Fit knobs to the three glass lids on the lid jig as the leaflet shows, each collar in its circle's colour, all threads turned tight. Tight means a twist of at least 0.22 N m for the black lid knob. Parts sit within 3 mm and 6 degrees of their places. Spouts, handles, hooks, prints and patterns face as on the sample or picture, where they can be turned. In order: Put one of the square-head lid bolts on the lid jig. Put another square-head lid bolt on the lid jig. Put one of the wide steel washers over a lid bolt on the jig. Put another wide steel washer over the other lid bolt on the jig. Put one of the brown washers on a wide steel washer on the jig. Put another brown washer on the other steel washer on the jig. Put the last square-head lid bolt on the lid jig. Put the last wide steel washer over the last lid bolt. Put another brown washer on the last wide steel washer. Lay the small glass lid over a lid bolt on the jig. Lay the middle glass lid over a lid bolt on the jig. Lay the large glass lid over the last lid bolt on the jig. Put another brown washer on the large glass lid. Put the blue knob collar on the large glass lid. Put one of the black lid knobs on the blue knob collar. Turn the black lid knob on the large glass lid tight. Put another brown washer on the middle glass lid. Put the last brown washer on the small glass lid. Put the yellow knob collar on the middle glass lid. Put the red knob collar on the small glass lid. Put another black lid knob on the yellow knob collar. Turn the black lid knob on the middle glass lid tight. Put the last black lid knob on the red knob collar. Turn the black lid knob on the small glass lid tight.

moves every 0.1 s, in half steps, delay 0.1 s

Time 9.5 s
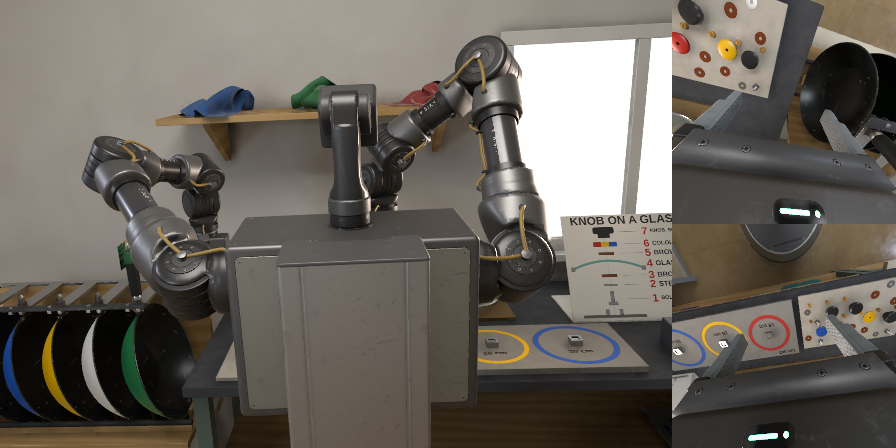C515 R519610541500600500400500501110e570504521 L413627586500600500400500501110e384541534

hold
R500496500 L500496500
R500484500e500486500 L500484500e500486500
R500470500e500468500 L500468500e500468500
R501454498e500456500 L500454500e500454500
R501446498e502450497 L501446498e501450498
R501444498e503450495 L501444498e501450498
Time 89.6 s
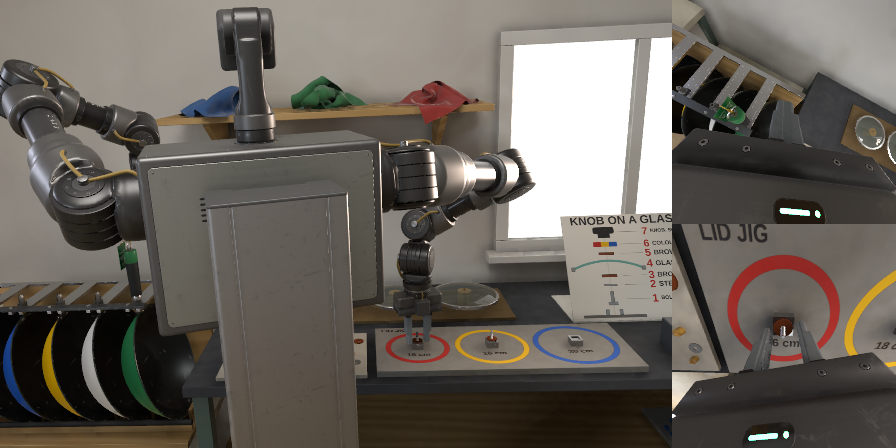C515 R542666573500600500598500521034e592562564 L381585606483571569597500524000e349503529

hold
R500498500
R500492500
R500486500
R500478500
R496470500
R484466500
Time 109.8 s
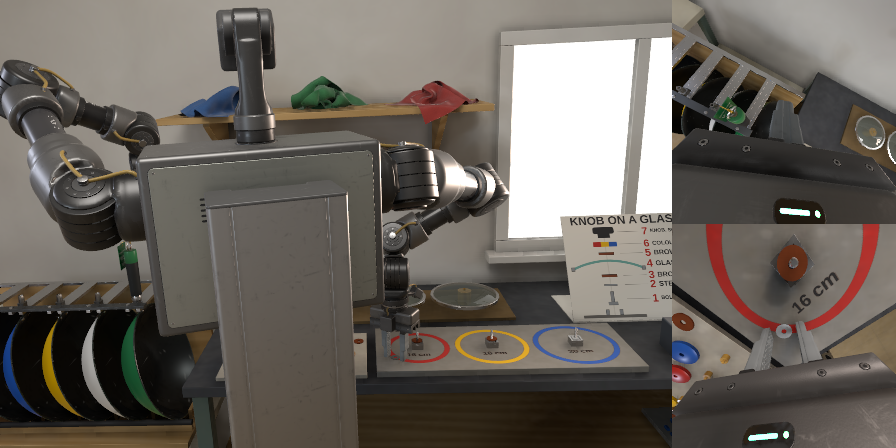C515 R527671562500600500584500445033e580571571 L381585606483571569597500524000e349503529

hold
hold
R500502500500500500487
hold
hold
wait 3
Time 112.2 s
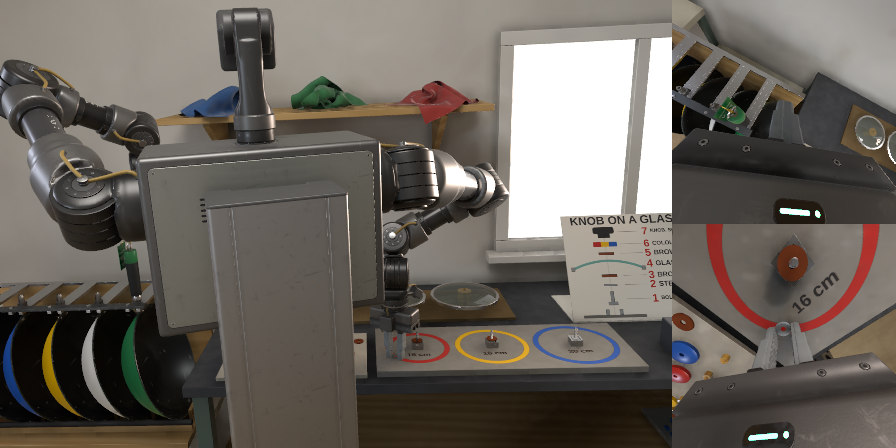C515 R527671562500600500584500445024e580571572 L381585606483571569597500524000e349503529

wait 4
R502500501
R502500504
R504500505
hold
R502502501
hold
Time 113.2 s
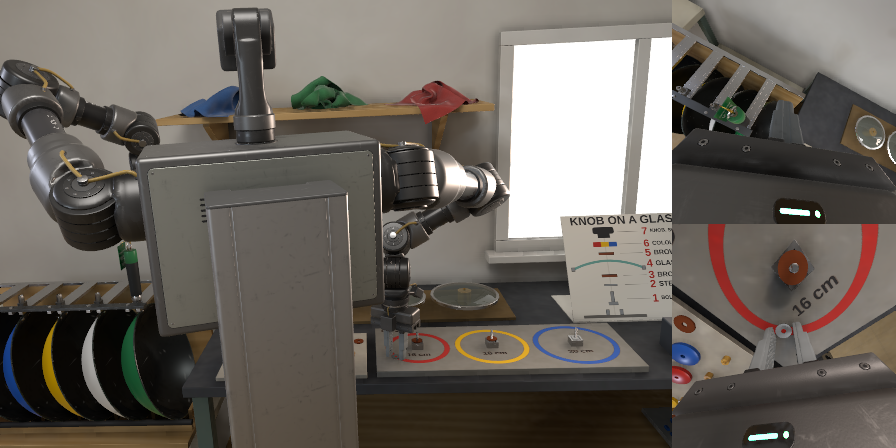C515 R527671563500600500584500445025e580570571 L381585606483571569597500524000e349503529

hold
R500502500500500500492
hold
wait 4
R500492500
R500482500
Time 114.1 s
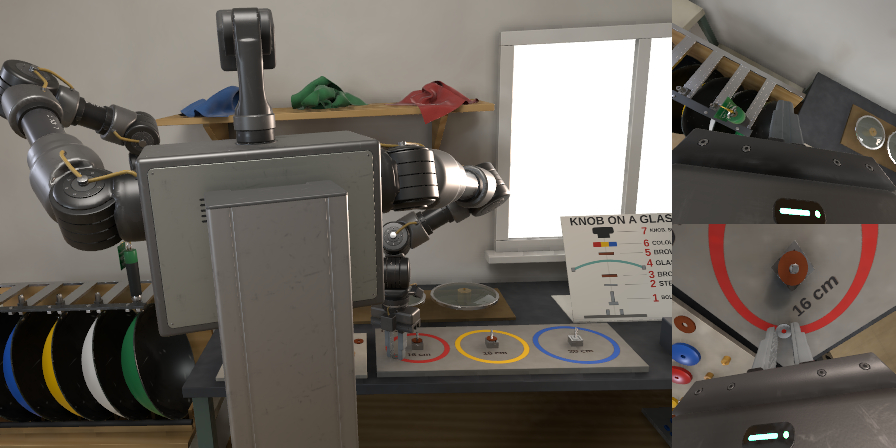C515 R527671563500600500584500445020e580570571 L381585606483571569597500524000e349503529

R500466500
R503454499
R512448500
R525448501
R545456503
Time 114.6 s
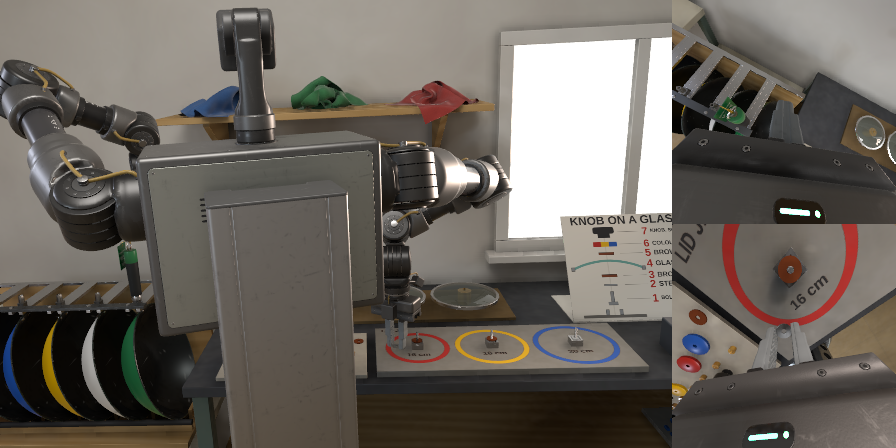C515 R528662563500600500584500445020e582565571 L381585606483571569597500524000e349503529

R563466503
R586480505
R602490505
R610498507
R611500505
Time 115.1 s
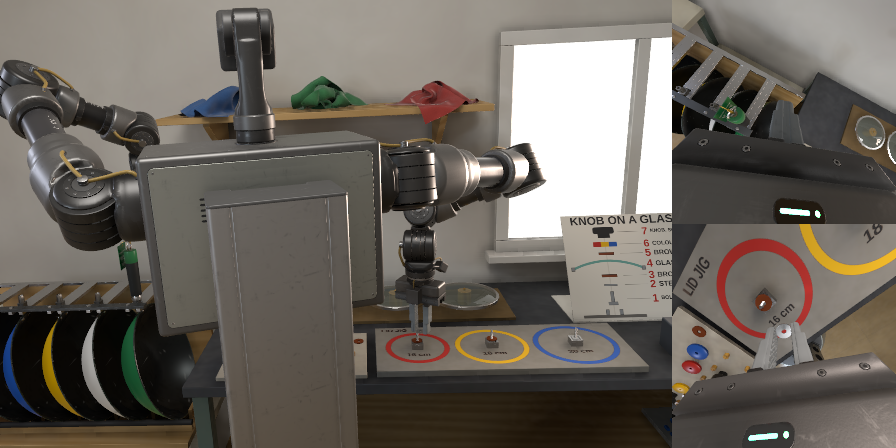C515 R546655564500600500584500445020e599558557 L381585606483571569597500524000e349503529

R615500506
R614500508
R615500506
R613500507
R613500507
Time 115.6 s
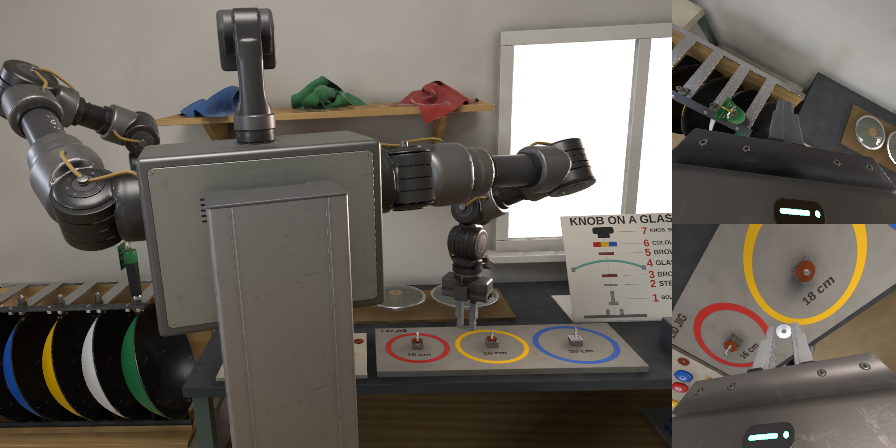C515 R576655566500600500584500445020e616552530 L381585606483571569597500524000e349503529

R614500508
R614500508
R615500506
R613500507
R613502507e505502480 Le502500501
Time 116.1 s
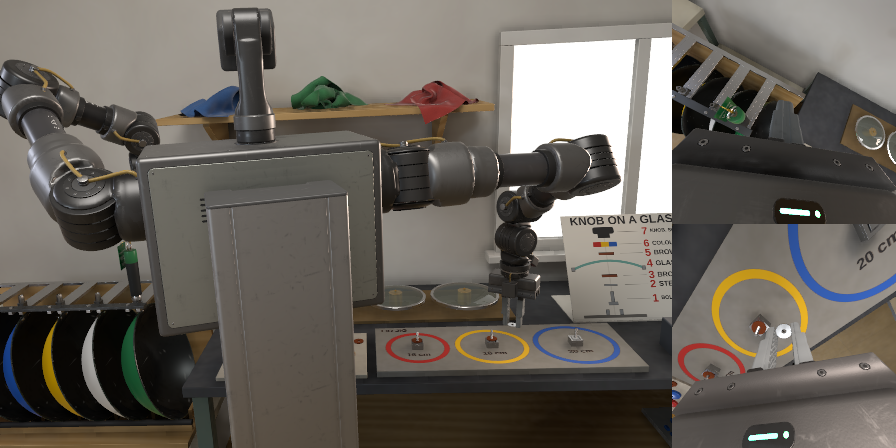C515 R605655567500600500584500445020e619550519 L381585606483571569597500524000e349503529

R613506507
R610508507
R599510506
R583510505
R561510504
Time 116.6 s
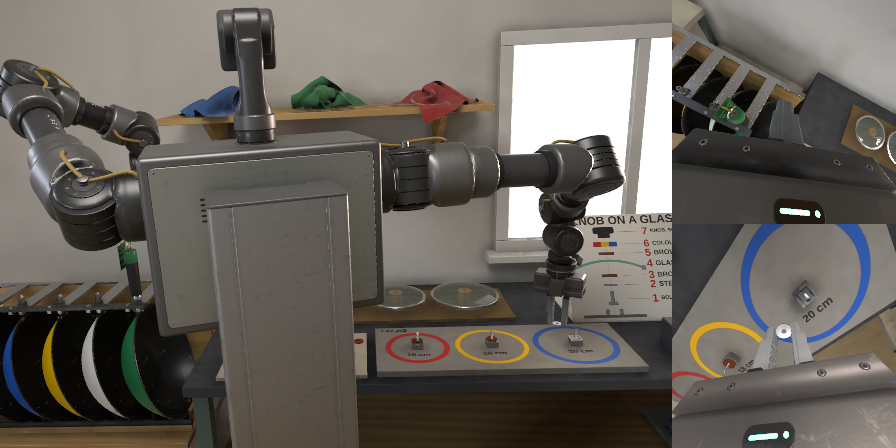C515 R629656569499600500584500445020e619551520 L381585606483571569597500524000e349503529

R543508502
R522504502
hold
hold
hold
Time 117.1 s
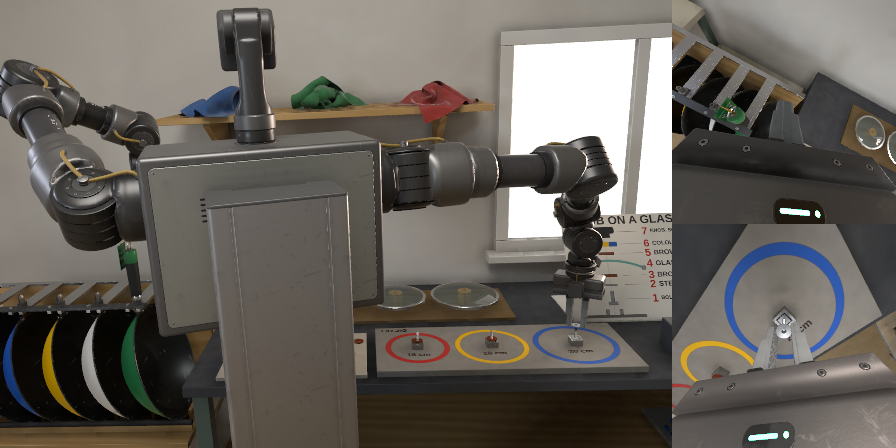C515 R639658569500600500584500445020e618552523 L381585606483571569597500524000e349503529

hold
hold
R498500499
hold
R498500499
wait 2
R500502500
R502506501
R502510501
R502510501
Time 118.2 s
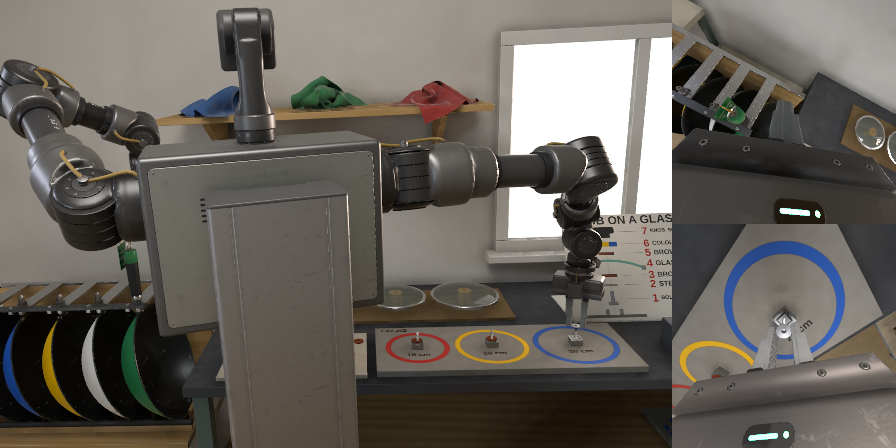C515 R639659569500600500584500445020e618552524 L381585606483571569597500524000e349503529

R500510500
R500512500
R500512500
R500512500
R500510500
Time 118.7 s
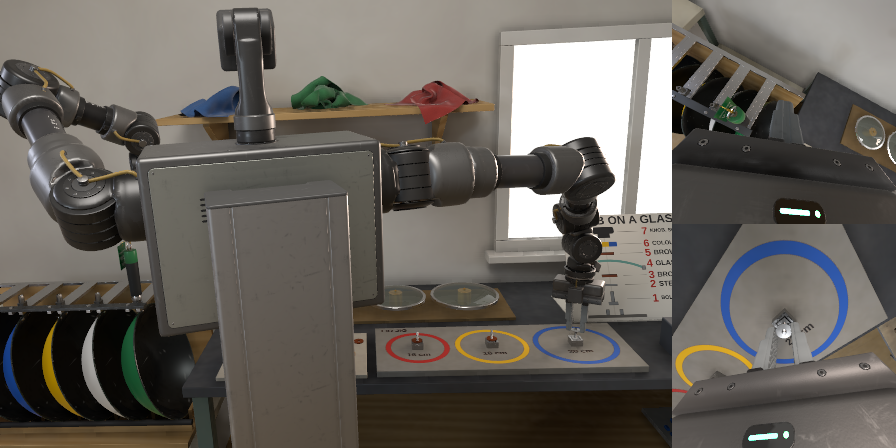C515 R639662569500600500584500445020e617553526 L381585606483571569597500524000e349503529

R500512500
R498512499
R498512499
R500510500
R500510500
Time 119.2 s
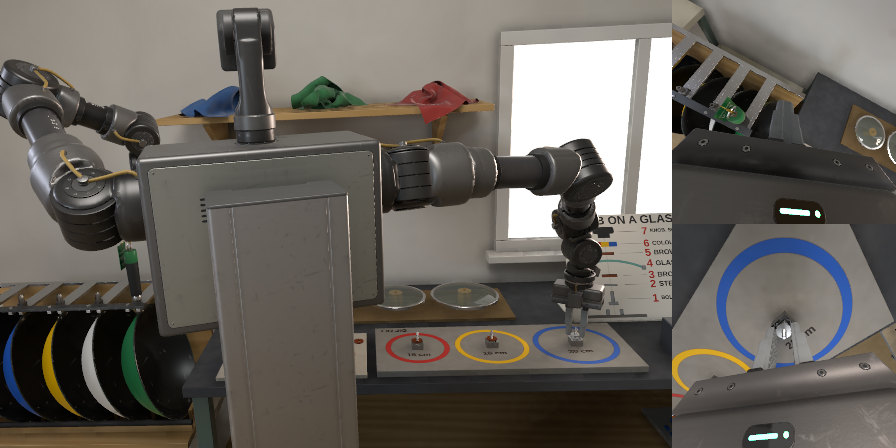C515 R639665569500600500584500445020e617554527 L381585606483571569597500524000e349503529

R500510500
hold
hold
hold
R500500500500500500517
hold
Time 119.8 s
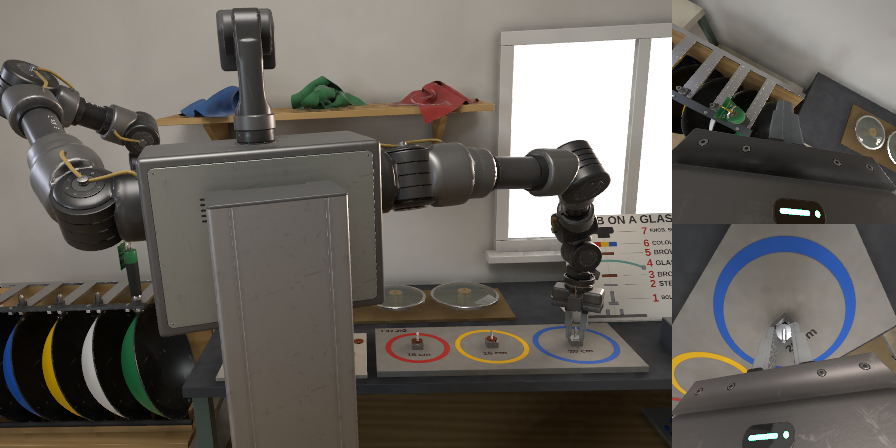C515 R639667569500600500584500445020e616555528 L381585606483571569597500524000e349503529

hold
hold
hold
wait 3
R500496500
R500490500
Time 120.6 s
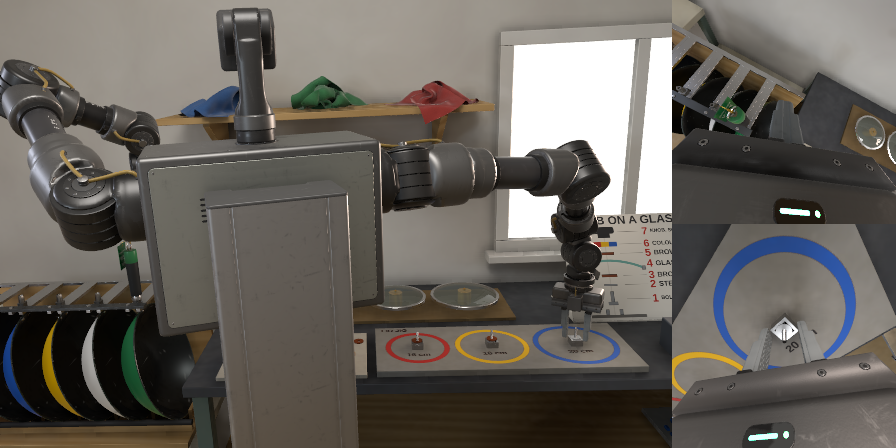C515 R639667569500600500584500445037e616555528 L381585606483571569597500524000e349503529

R500480500
R501472498
R494466499
R480464502
R462468505
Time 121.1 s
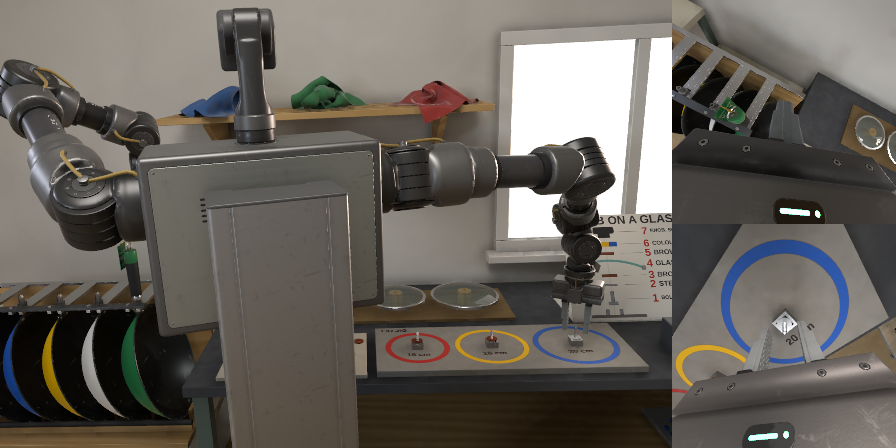C515 R638661569500600500584500445037e618553525 L381585606483571569597500524000e349503529

R444474508
R424482511
R406490514
R394498514
R388500517
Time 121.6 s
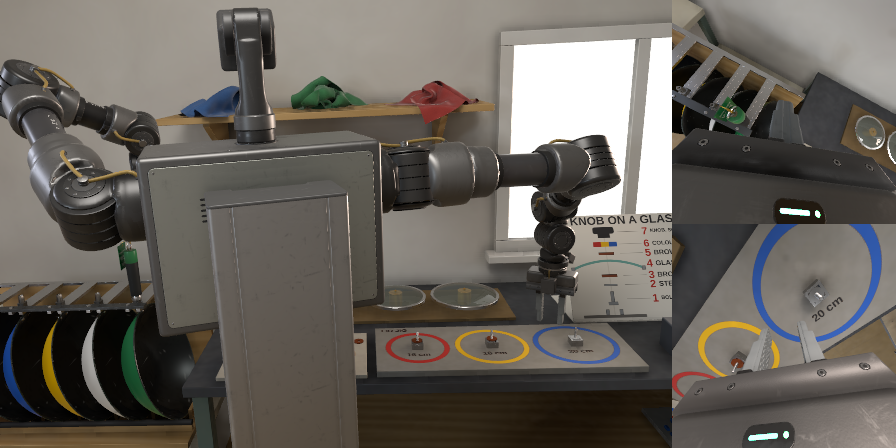C515 R621656572500600500584500445037e619551521 L381585606483571569597500524000e349503529

R384500515
R383500516
R386500516
R385500517e478506557
R386500516e473504565
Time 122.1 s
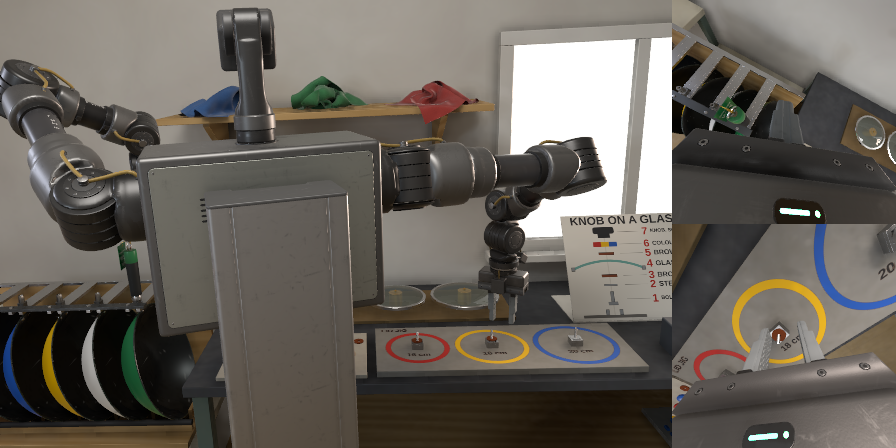C515 R593656576500600500584500445037e616552529 L381585606483571569597500524000e349503529

R383500516
R386498516
R387498514
R387500514
R386500516e436510583
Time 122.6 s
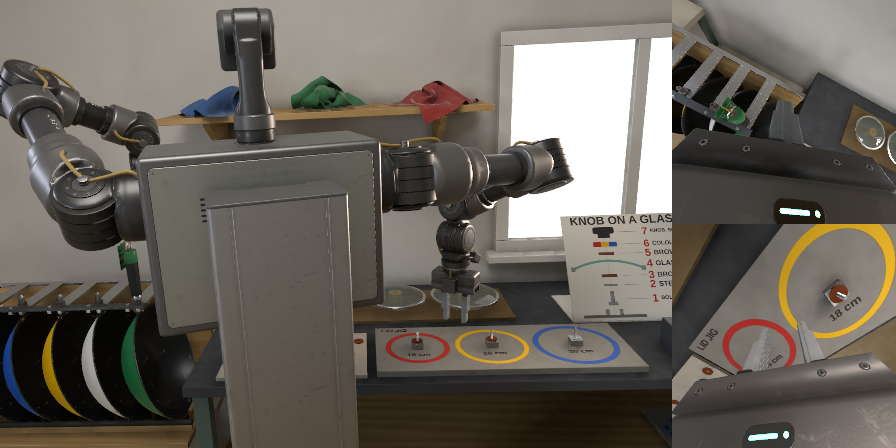C515 R564656580500600500584500445037e607554547 L381585606483571569597500524000e349503529

R385500517e428506585
R385500517
R386500516
R384500515
R387504514
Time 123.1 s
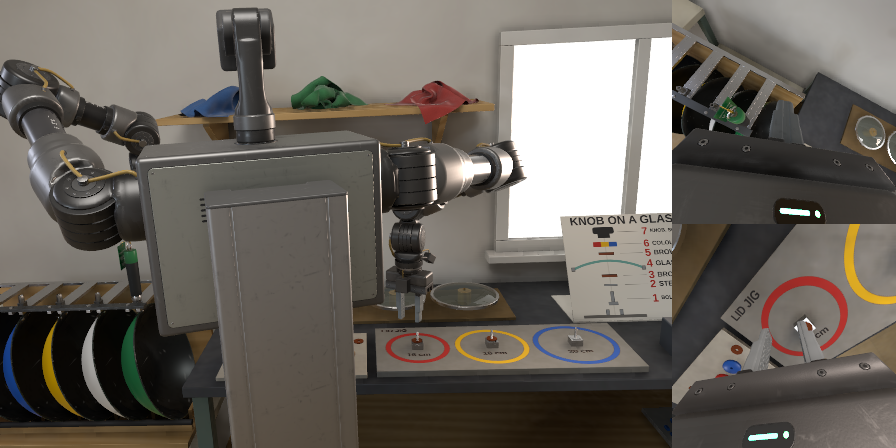C515 R536656584500600500584500445037e589557567 L381585606483571569597500524000e349503529

R389510515
R399514514
R409516511e415514540
R429516509e431510529
R449516507
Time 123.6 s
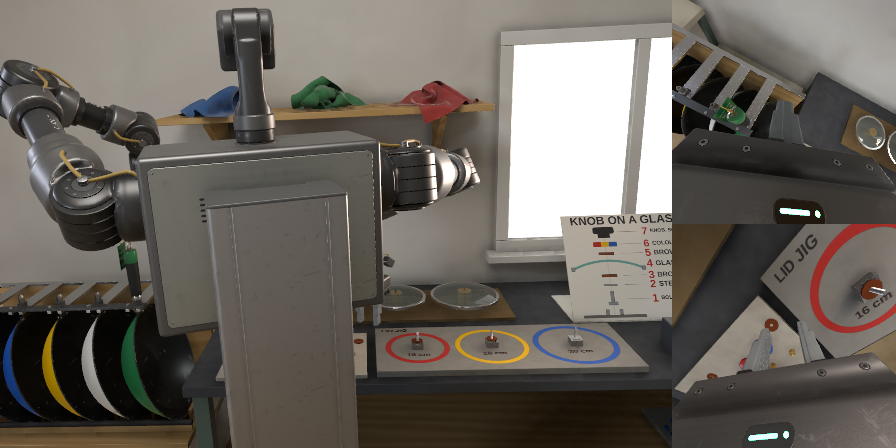C515 R511659588500600500584500445037e566562581 L381585606483571569597500524000e349503529

R470512503
R486506501
hold
hold
hold
hold
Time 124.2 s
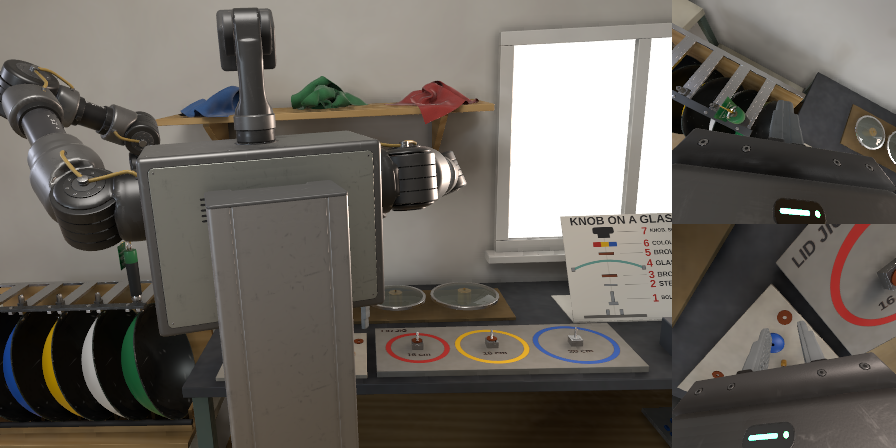C515 R505661589500600500584500445037e558563584 L381585606483571569597500524000e349503529

R502518501
R503536499
R503550499
R502548501
R502538501
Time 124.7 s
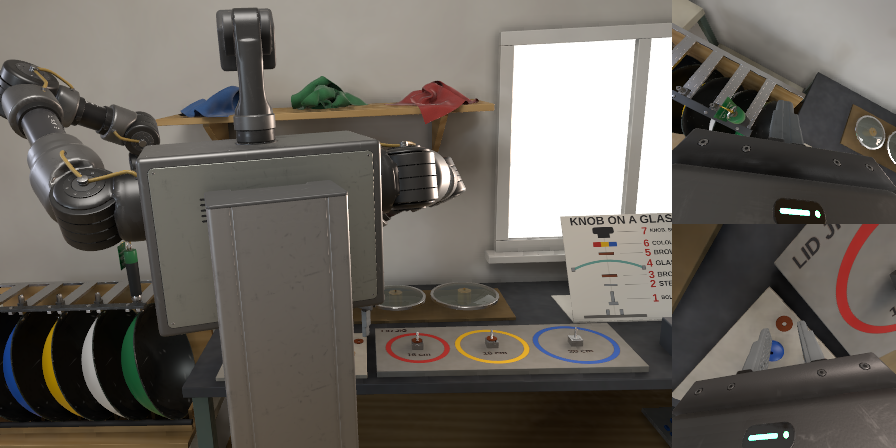C515 R505668589500600500584500445037e558567584 L381585606483571569597500524000e349503529

R500524500
hold
hold
R500502500
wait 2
R500500500500500500484
hold
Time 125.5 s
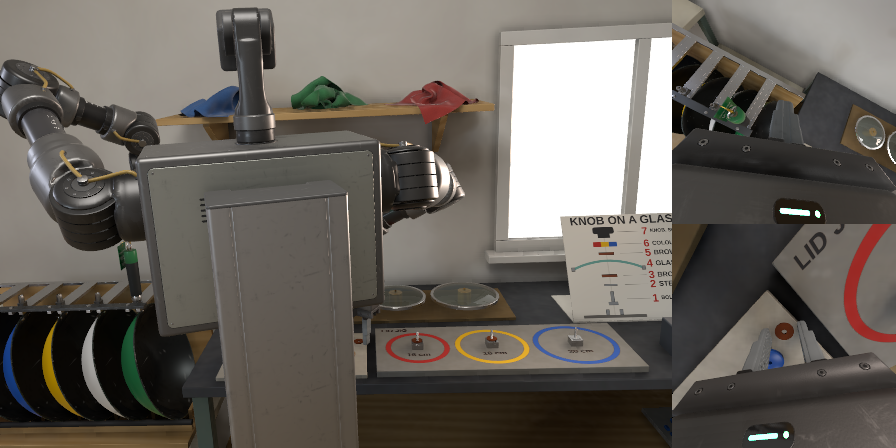C515 R505672589500600500584500445037e557571583 L381585606483571569597500524000e349503529

hold
hold
hold
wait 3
R501490498
R501478498
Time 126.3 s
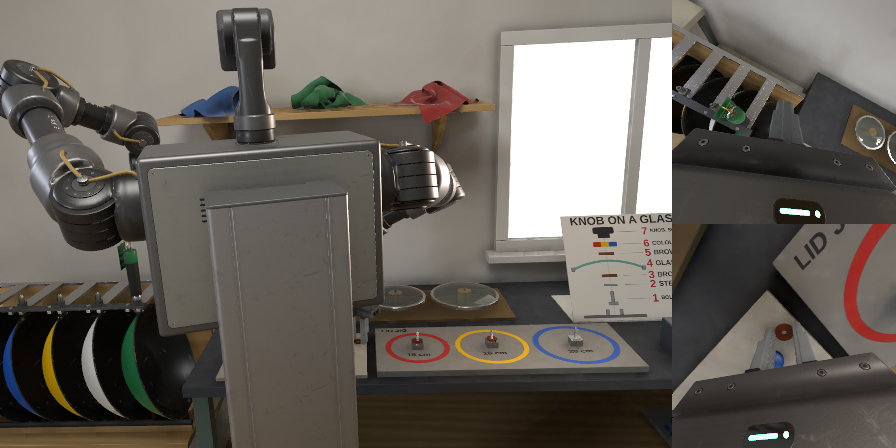C515 R505672589500600500584500445024e557571583 L381585606483571569597500524000e349503529

R500462500
R503452499
R513444498
R525444496
R545450494e547460488
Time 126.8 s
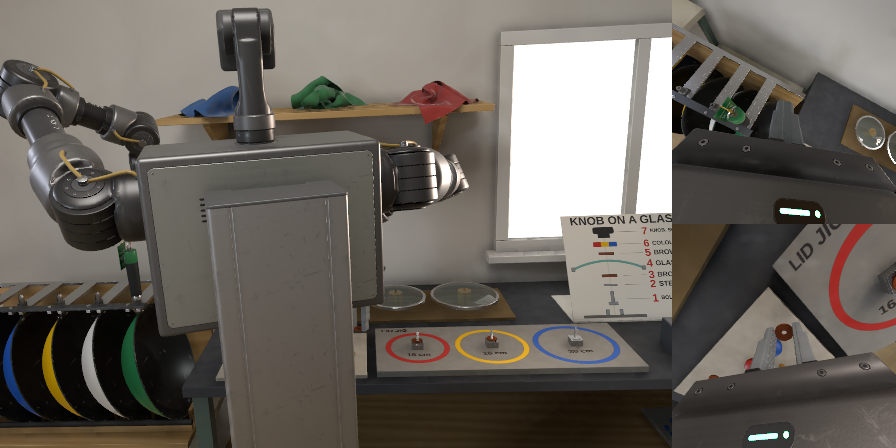C515 R507661588500600500584500445024e560565583 L381585606483571569597500524000e349503529

R564462490e564464478
R584478487e579474465
R600490485
R610498484
R611500485
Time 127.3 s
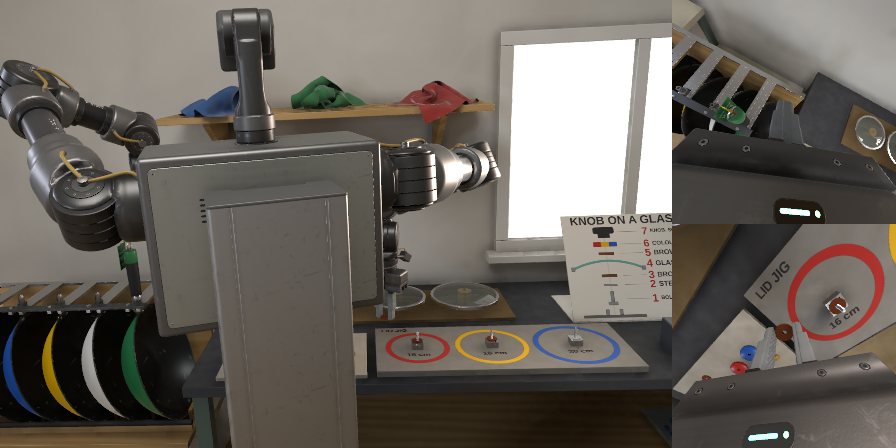C515 R526655586500600500584500445024e577558576 L381585606483571569597500524000e349503529

R614500484
R612500483
R614500484
R614500484
R614500484
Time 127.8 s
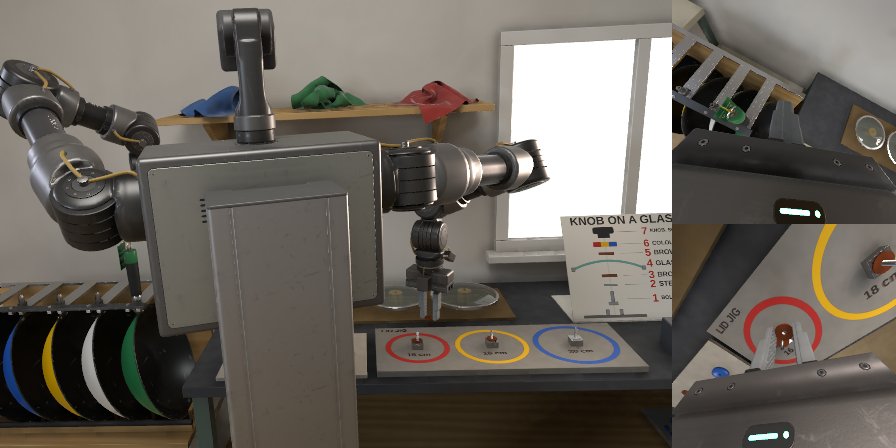C515 R554655582500600500584500445024e599556558 L381585606483571569597500524000e349503529

R611500485
R611500485
R613500486
R614500484
R612500483
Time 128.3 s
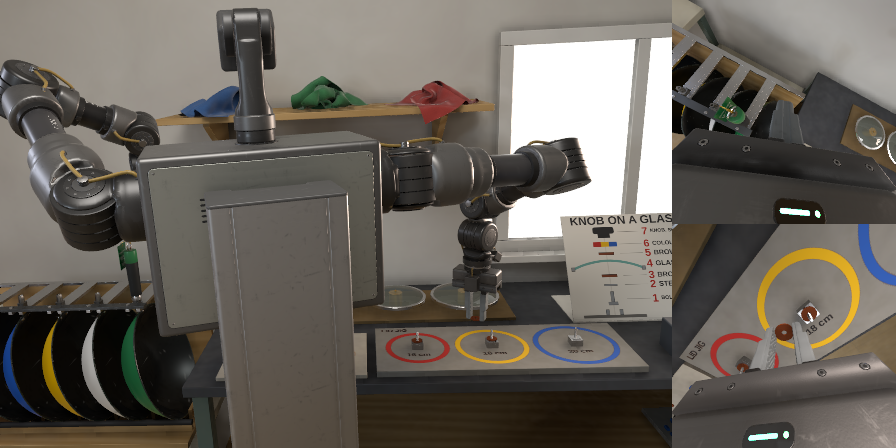C515 R583655578500600500584500445024e612553538 L381585606483571569597500524000e349503529

R612500483
R613500486
R613500486
R612502483
R612506483
